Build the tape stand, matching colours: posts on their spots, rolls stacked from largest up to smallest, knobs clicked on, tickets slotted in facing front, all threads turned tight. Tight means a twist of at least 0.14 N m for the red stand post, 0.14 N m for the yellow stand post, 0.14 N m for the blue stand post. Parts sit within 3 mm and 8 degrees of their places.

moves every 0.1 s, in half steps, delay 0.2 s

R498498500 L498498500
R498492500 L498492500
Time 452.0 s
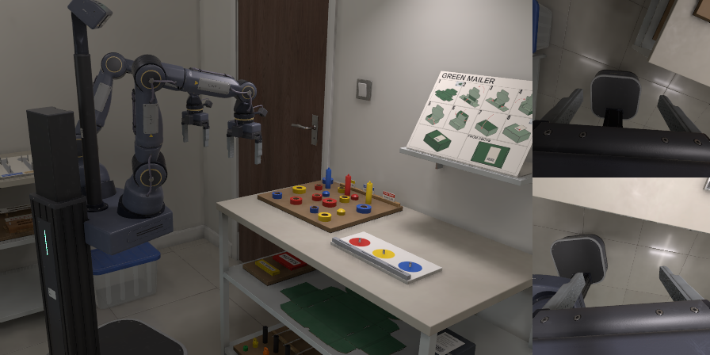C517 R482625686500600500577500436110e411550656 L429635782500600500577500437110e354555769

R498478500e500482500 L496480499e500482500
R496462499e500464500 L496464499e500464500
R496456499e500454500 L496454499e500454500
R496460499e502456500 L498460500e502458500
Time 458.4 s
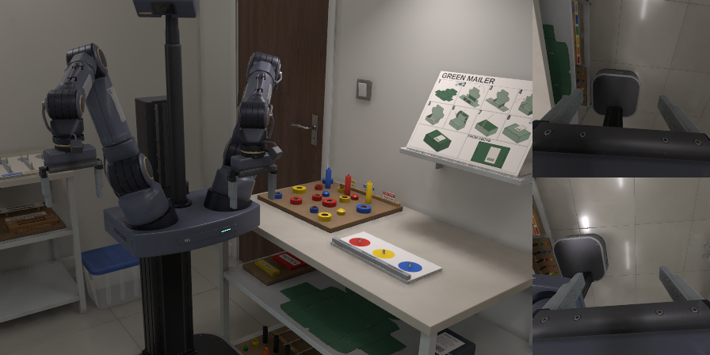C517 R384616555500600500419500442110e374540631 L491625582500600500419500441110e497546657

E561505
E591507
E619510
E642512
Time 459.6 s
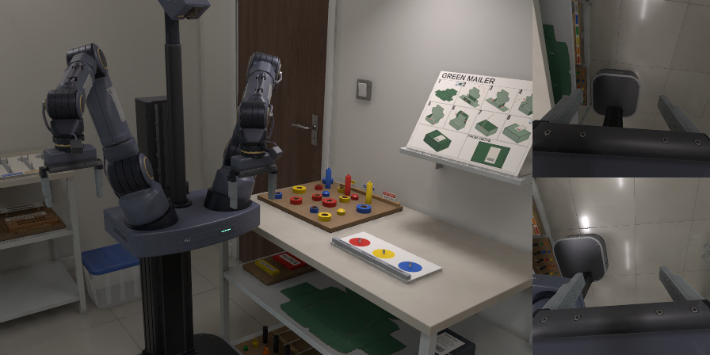C517 R384616555500600500419500442110e374540631 L491625582500600500419500441110e497546657

E578506
E547504
hold
hold
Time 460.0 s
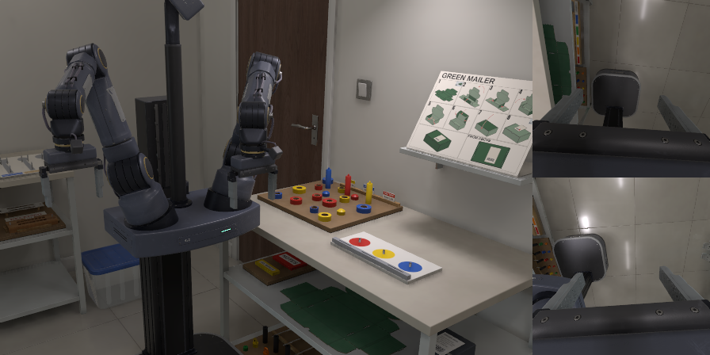C517 R384616555500600500419500442110e374540631 L491625582500600500419500441110e497546657

hold
hold
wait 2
L522508523
L547520544500498500460
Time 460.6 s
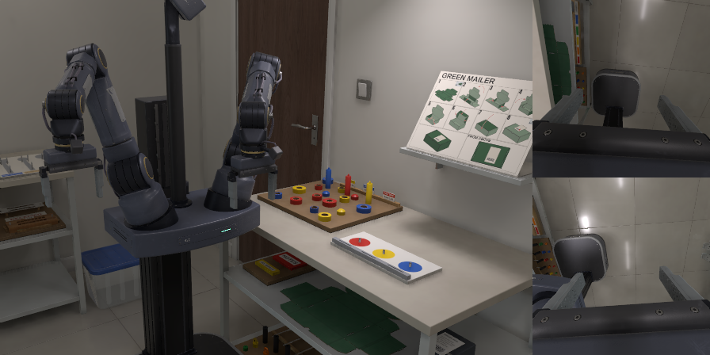C517 R384616555500600500419500442110e374540631 L491625582500600500419500441110e497546657

L573530564500492500460
L587534577500488500460
L593536585500484500500
L596538590500480500460
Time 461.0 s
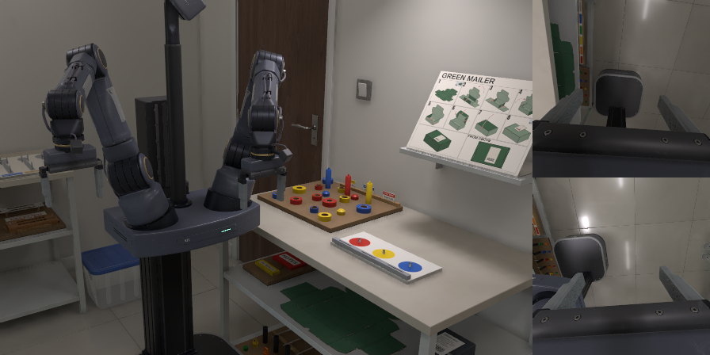C517 R384616555500600500419500442110e374540631 L500629589500600500420500439110e501545663

L595536592500476500460
L594534591500476500467
L595532594501476498500
L594532596501476498500
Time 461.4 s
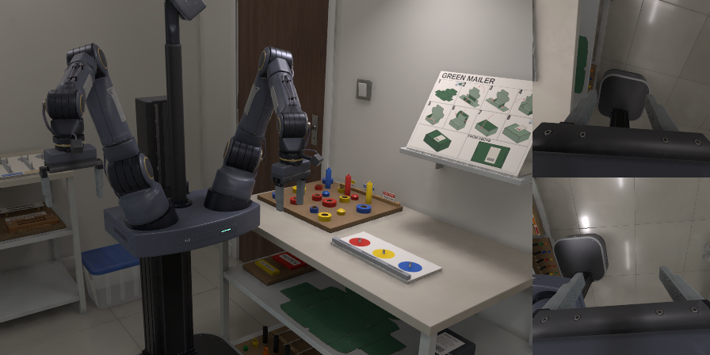C517 R385615555500600500419500442110e374540631 L519637606499600500429499429070e507543675

L590528596501476498500
L587528598500476500500
L586526601500474500500
L585526605500474500500
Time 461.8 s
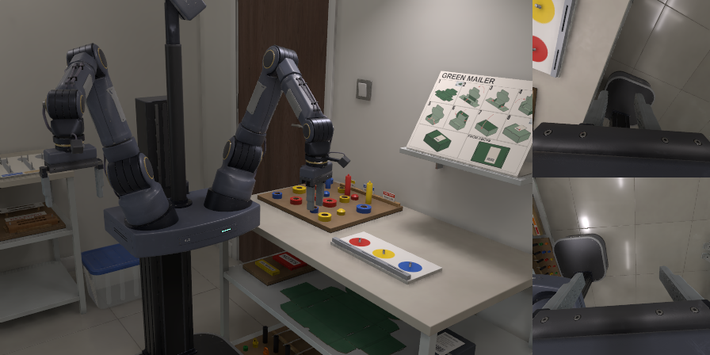C517 R385615555500600500419500442110e374540631 L539644625500600500442500418038e511543684

L583524607501476498500
L578522607501476498500
L576520609501476498500
L572518614500474500500
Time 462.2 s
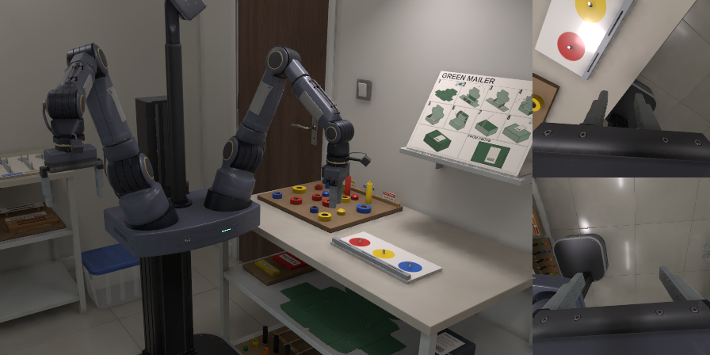C517 R385615555500600500419500442110e374540631 L559650648500600500460500408038e514544691

L569518617500474500500
L565516616500476500500
L563514617502476499500
L559514621502476499500
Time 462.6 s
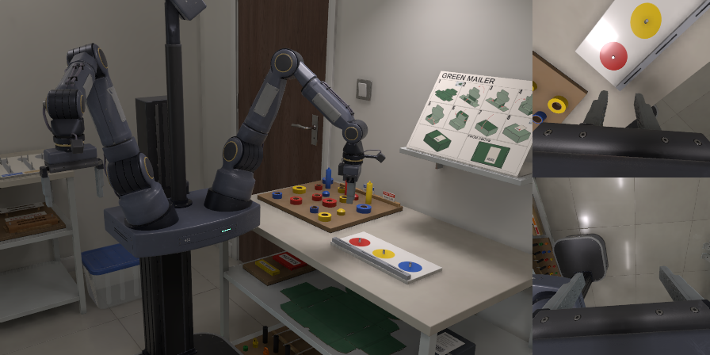C517 R385615555500600500419500442110e374540631 L572653668499600499475499403038e517545693

L554512619500476500500
L554510625500474500500
L550510626501474498500
L548510625501476498500
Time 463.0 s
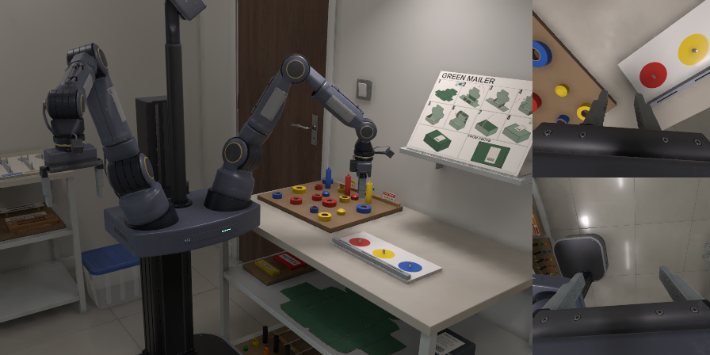C517 R385615555500600500419500442110e374540631 L585657692499600500492500400038e524549694

L544508624500476500500
L543506626500476500500
L542506630501474498500
L540504631501476498500
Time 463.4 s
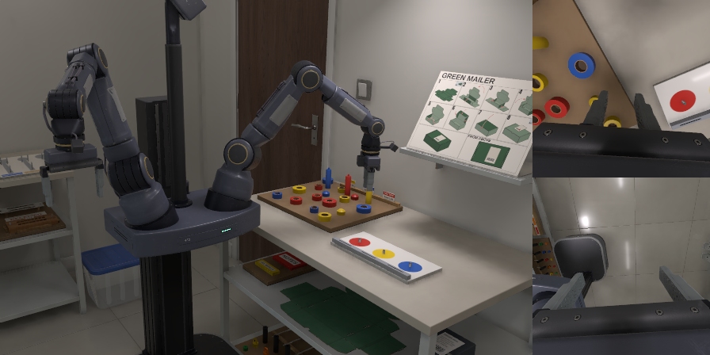C517 R385615555500600500419500442110e374540631 L596659717500600500510500400038e534556698

L536504628501480498500
L533504619500484500500
L528502600
L520502573501496498500
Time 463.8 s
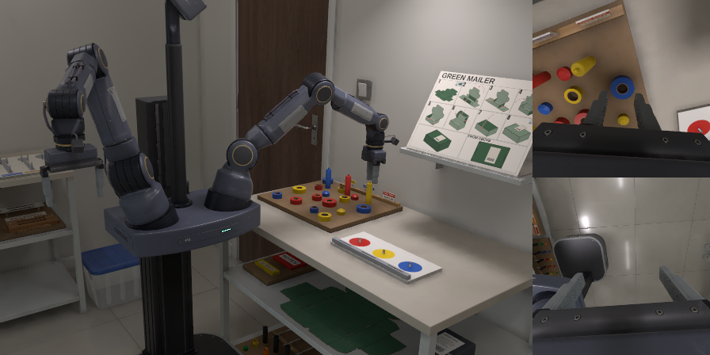C517 R385615555500600500419500442110e374540631 L604660744500600500526500403038e545568706

L511498539
L502498513
hold
hold
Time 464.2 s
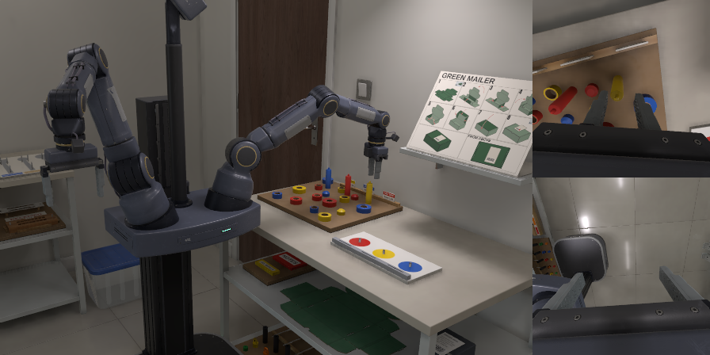C517 R385615555500600500419500442110e374540631 L609661760500600499531499405038e550579715

hold
hold
L498496499
hold
L496496499
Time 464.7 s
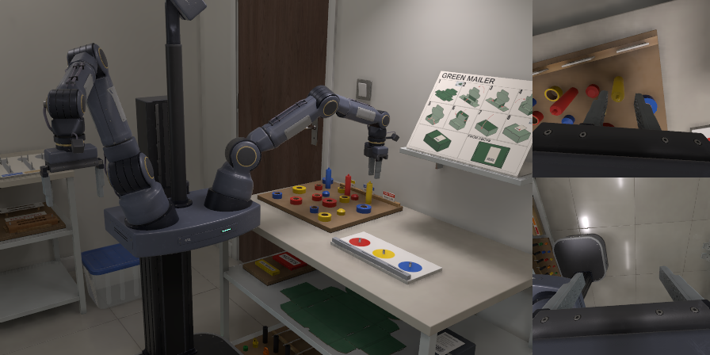C517 R385615555500600500419500442110e374540631 L609661760500600500531500405038e550579715

hold
hold
hold
L487516502
L477536501
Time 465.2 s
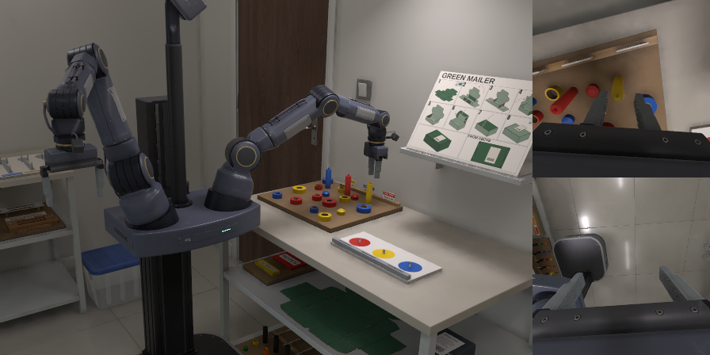C517 R385615555500600500419500442110e374540631 L609660760500600500531500405038e549578715

L479554502
L490562499
L496560499
L498548499500500500481
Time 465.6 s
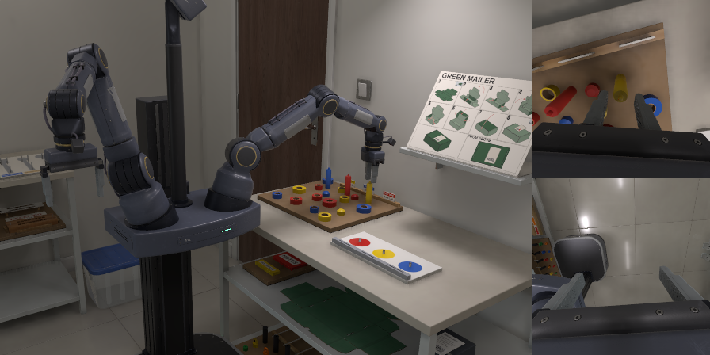C517 R385615555500600500419500442110e374540631 L606667760500600500531500405038e550579715

L498526501
hold
hold
hold
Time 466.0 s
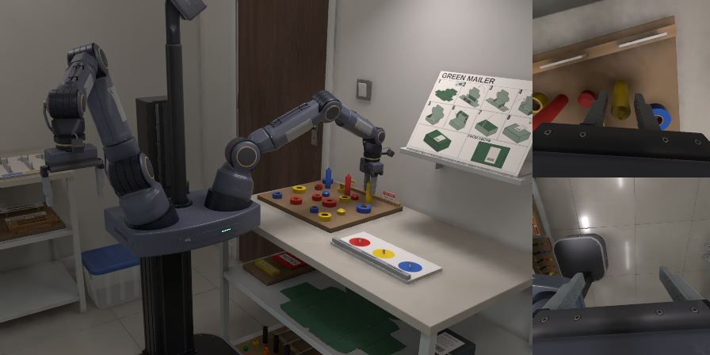C517 R385615555500600500419500442110e374540631 L606677760500600500530500405038e552583716

hold
L498492499
L499468498
L496444493500500500494
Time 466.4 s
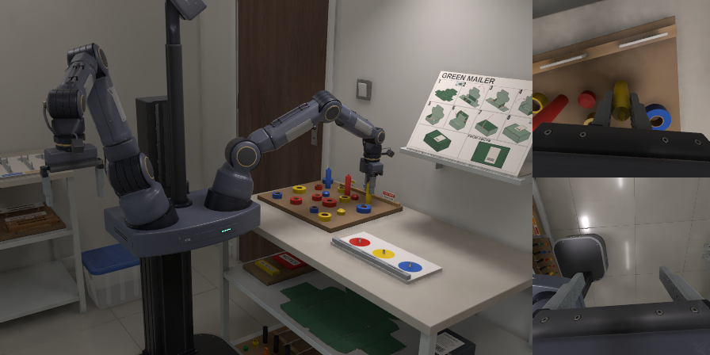C517 R385615555500600500419500442110e374540631 L606677760500600500531500405023e552583716

L494432479500498500500
L488440459500492500500
L480462427500470500500
L474486400500446500500e479448431
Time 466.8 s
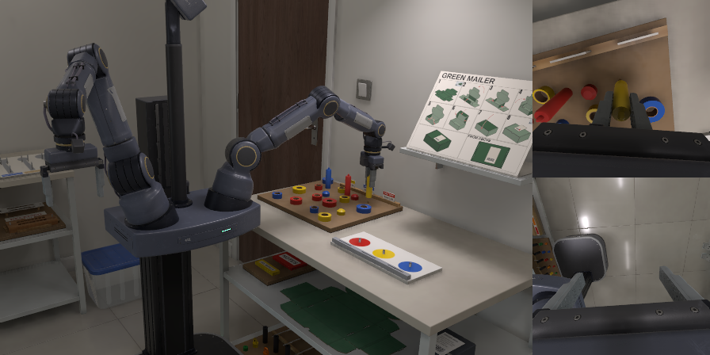C517 R385615555500600500419500442110e374540631 L606668758500600500531500405023e549578714

L471502382500428500500
L471508374500416500500
L473510377500414500500
L477510376500412500500
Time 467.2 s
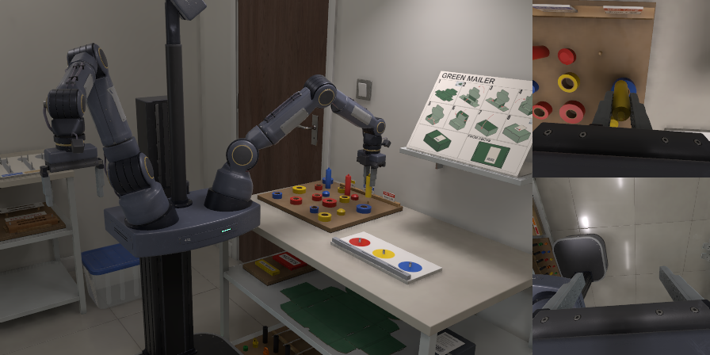C517 R385615555500600500419500442110e374540631 L601664740501600500561500420023e544567702

L480510373500410500500
L483512371500410500500
L487512373500412500500
L491510372498410499500
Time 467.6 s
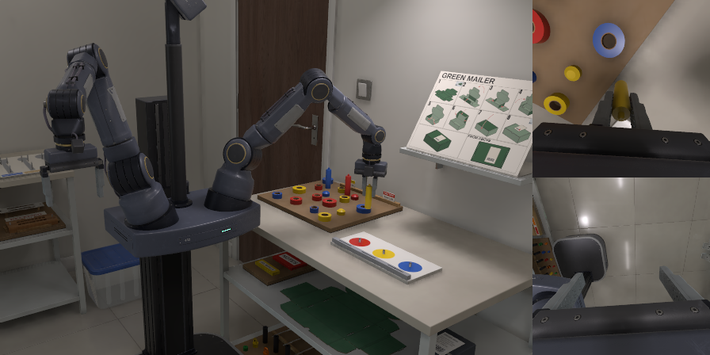C517 R385615555500600500419500442110e374540631 L596667714500600500596500471023e540561686

L495510373500412500500
L497510372500410500500
L502510371500410500500
L504510371498412499500
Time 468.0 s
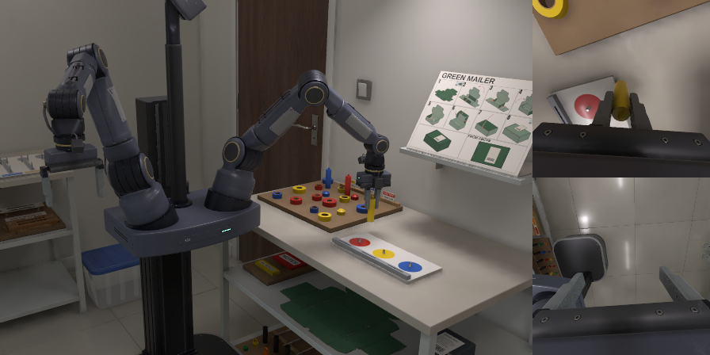C517 R385615555500600500419500442110e374540631 L594669688500600500595500532023e536562669

L506512376499418498500
L508510385501426498500
L507508402500448500500
L506506426500474500500
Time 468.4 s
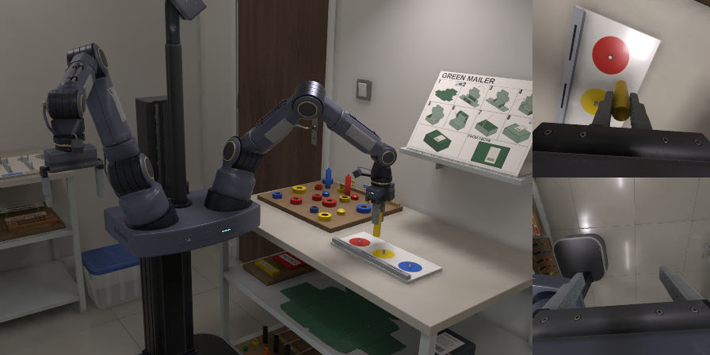C517 R385615555500600500419500442110e374540631 L594672662500600500559500581023e531568650

L503502463498492499500
hold
L499498502
hold
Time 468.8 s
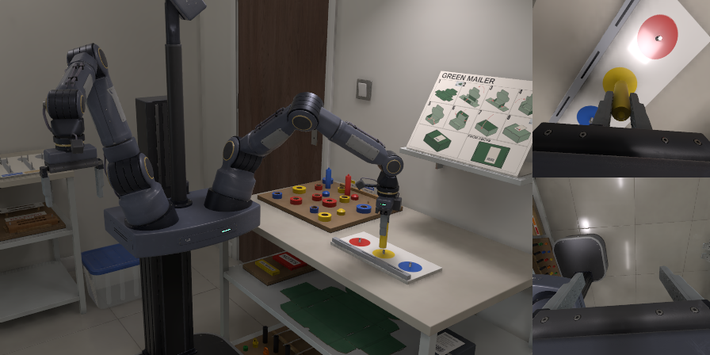C517 R385615555500600500419500442110e374540631 L595673646500600500538500592023e528574641

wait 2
L499498504
L499500504500498500500
L499500504
hold
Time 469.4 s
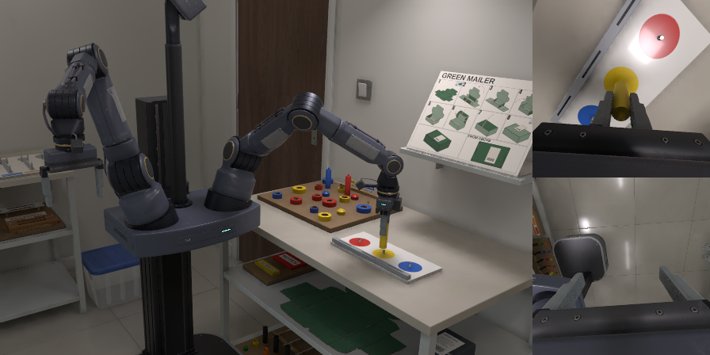C517 R385615555500600500419500442110e374540631 L596673646500600500538500592023e529574641

hold
L502498501
L504500501
L504502499
L502504499
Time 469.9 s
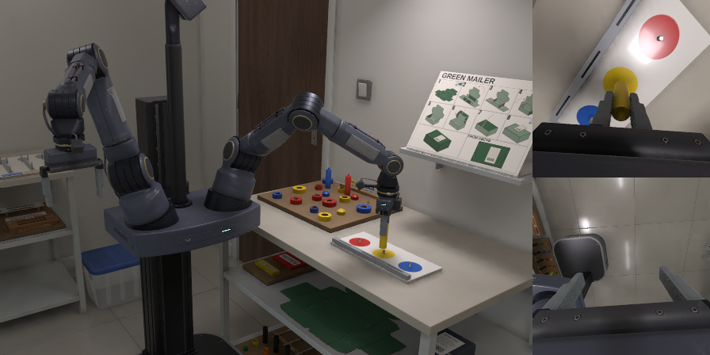C517 R385615555500600500419500442110e374540631 L596673646500600500537500593023e529575641

L500508500
L499514502
L499518502
L498518499e503516490
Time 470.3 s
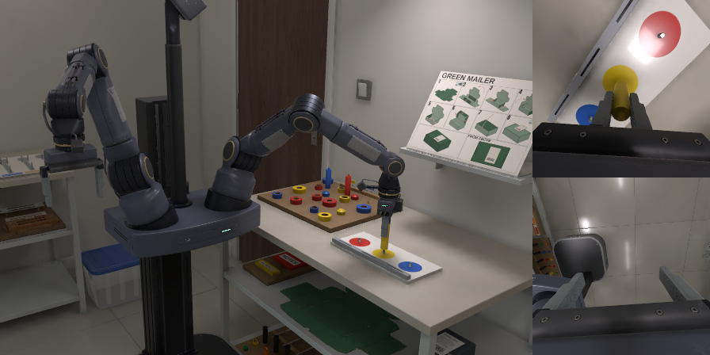C517 R385615555500600500419500442110e374540631 L597675646500600500537500593023e530576641

L498520499
hold
hold
L500502500
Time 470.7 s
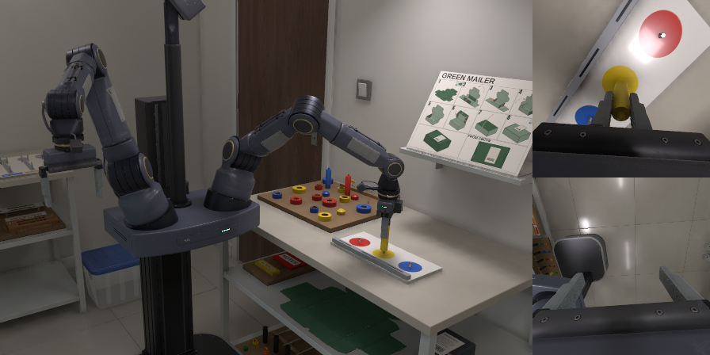C517 R384616555500600500419500442110e374540631 L597675646500600500537500593023e530577640

L499488502
L499484502
hold
hold
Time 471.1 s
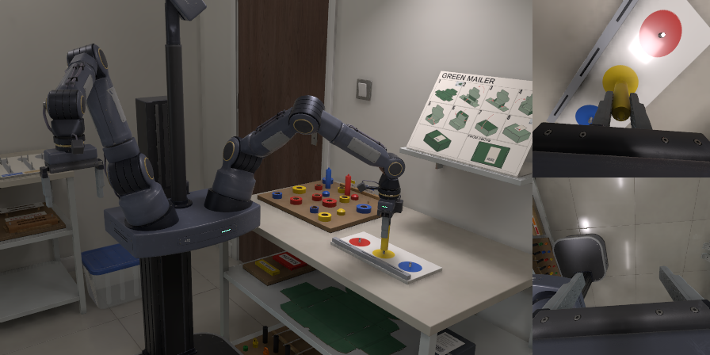C517 R385616555500600500419500442110e374540631 L597674646500600500537500593023e530577640

hold
L498502499
L498504499
L498510499
L498514499
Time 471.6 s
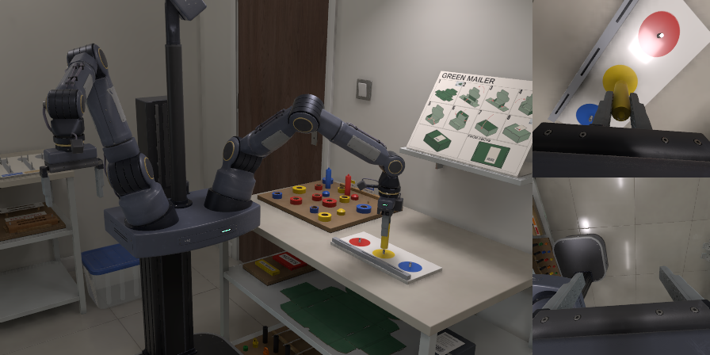C517 R385615555500600500419500442110e374540631 L597674646500600500537500593023e529576640

L498516501
L499514502
L499510502
hold
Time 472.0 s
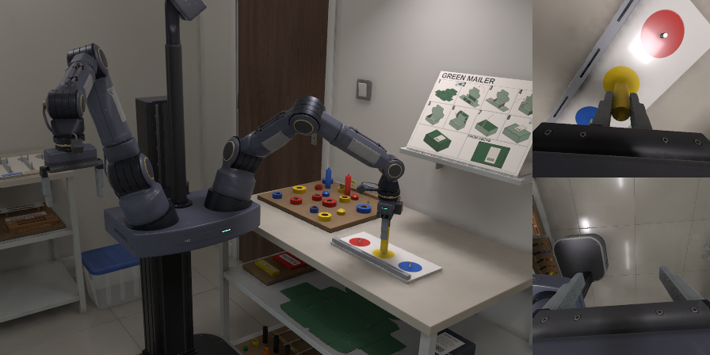C517 R385615555500600500419500442110e374540631 L596677645500600500537500593023e530577640

hold
L499502502500546500500
L499502502500594500500
L499502502500618500500
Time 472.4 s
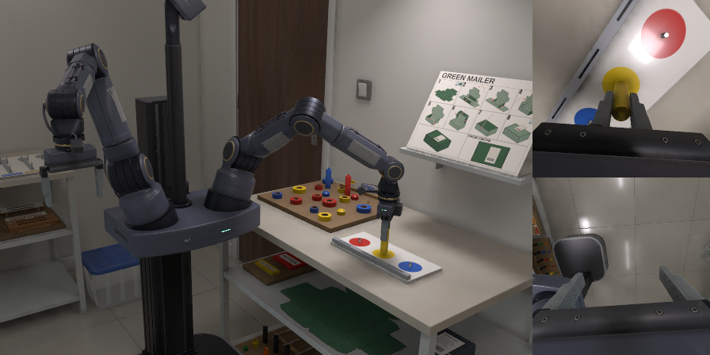C517 R385615555500600500419500442110e374540631 L596678645500600500537500593023e530578640

L499502502500618500500
L498502501500618500500
L498502501500620500500
L498502501500620500500
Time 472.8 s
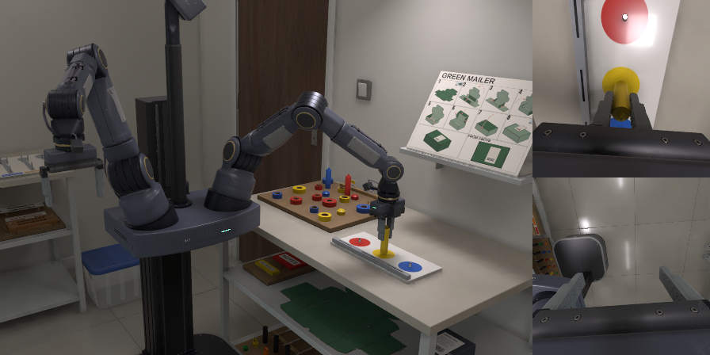C517 R385615555500600500419500442110e374540631 L597678646500600500589500546023e533574646

L498502501499618502500
L498502501499620502500
L496502501500620500500
L496502501500620500500
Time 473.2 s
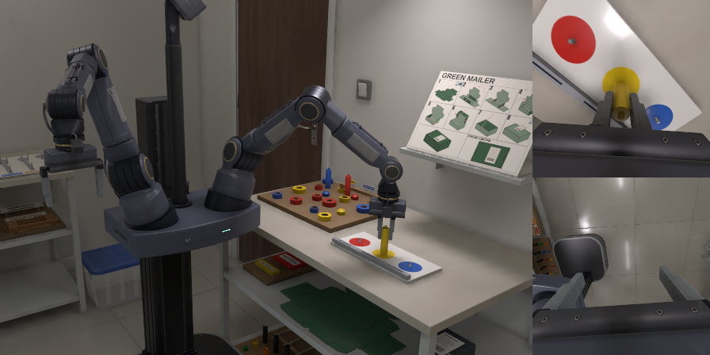C517 R385615555500600500419500442110e374540631 L597678646500600500593500464023e536570653

L495502503501620502500
L495502503502618501500e513498527
L495502503500618500500
L495502503502620501500
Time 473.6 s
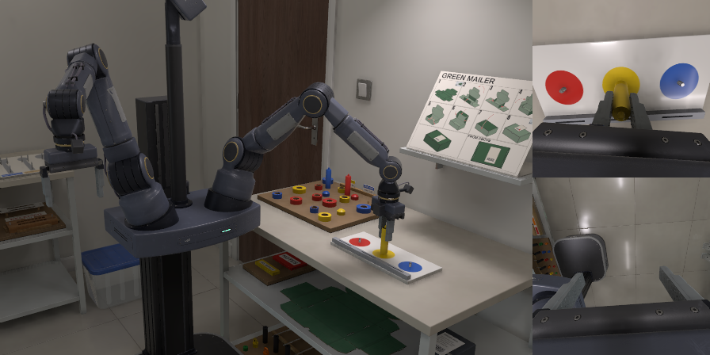C517 R385615555500600500419500442110e374540631 L597678645501600500535500406023e539569661

L494502505502618501500
L494502505501620502500
L496502505502618501500
L496502505502620501500
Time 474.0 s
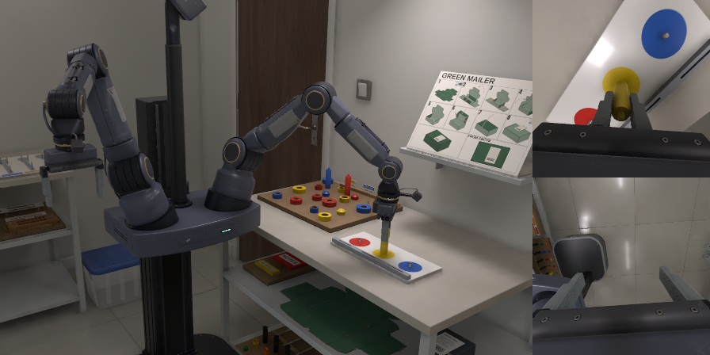C517 R385615555500600500419500442110e374540631 L597678645501600499454500411023e541568668

L496502505502620501500
L496502505502620501500
L498502506502618501500
L498502506502618501500
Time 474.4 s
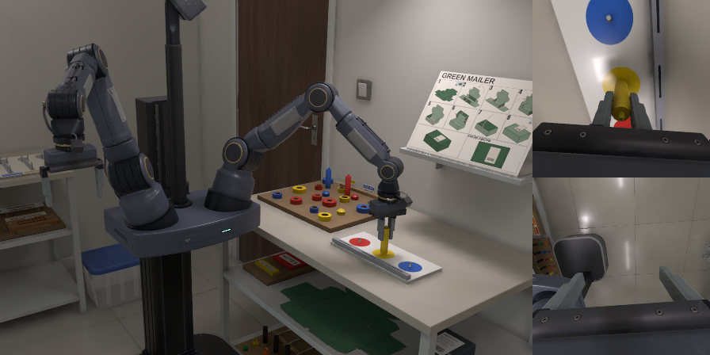C517 R385615555500600500419500442110e374540631 L597678645500600499403500475023e544569674

L498502506502620501500
L498502506502620501500
L500502506502618501500
L500502506502620501500
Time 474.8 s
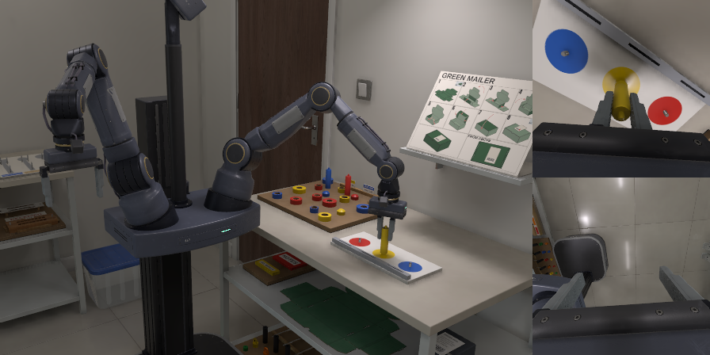C517 R385615555500600500419500442110e374540631 L596678645500600499417500555023e547570681

L500502506501618498500
L501502504501618498500
L501502504502610501500
L501502504500572500500
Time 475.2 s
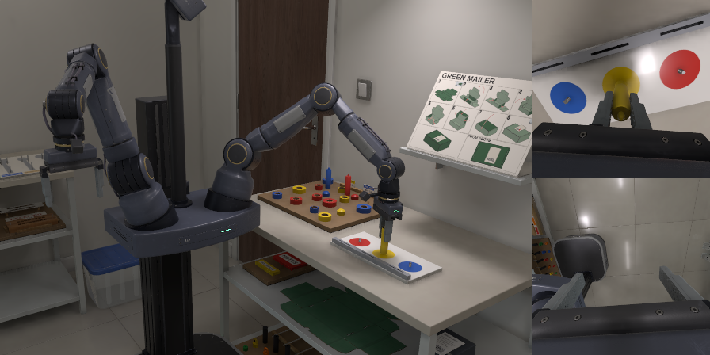C517 R385615555500600500419500442110e374540631 L596678645500600500485500599023e549572686

hold
hold
hold
L499498502500500500500
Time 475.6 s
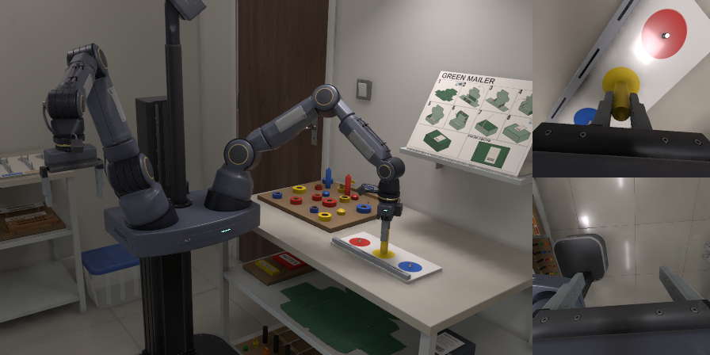C517 R385615555500600500419500442110e374540631 L596678645499600500537500593023e550574689

hold
hold
hold
L499498502500500500511
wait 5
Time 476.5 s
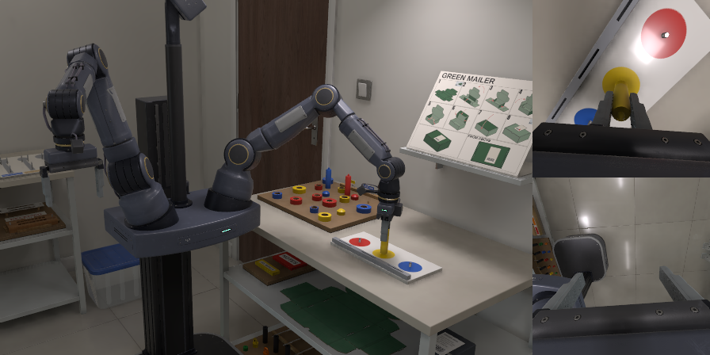C517 R385615555500600500419500442110e374540631 L596678645500600500538500593028e550574690

L498500499500482500500
L498502501501440498500
L499502502501402498500
L499498502500386500500
